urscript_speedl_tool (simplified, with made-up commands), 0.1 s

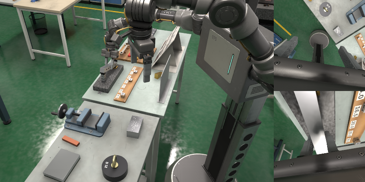R -186 965 1455, -11 94 -33, 95 0 -31, 30. L 13 472 703, 0 100 0, -35 0 94, 110. Base. Camera 1914, 0 63 78, 100 -1 0

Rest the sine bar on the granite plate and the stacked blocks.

right: speedl(in_tool([0.005, 0.003, 0.022, 0.01, -0.02, 0.00]), a=5)
right: rq_move(255)
left: speedl(in_tool([0.000, 0.000, 0.000, 0.00, 0.00, 0.00]), a=5)
left: rq_move(0)
set_base([0.000, 0.000, 0.00])
